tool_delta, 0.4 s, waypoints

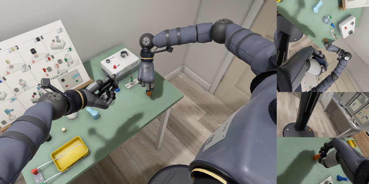R 59 720 578, 1 100 0, -3 0 -100, 12, tips 16 31 125, 24 58 125, 6 58 125, -10 43 56, -22 42 51. L -82 482 416, 69 -12 71, -10 -99 -7, 12, tips 15 -32 124, 24 -60 125, 6 -58 125, -10 -43 56, -22 -42 51. Base. Camera 786, 1 80 60, 100 -1 0

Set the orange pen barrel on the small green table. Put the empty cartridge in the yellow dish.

R500500501501499501488t500509498i499495498m500495498r500500500l501500500 L500500500500500500488t500485495i498508497m500509496r500500500l500500500 B500500500
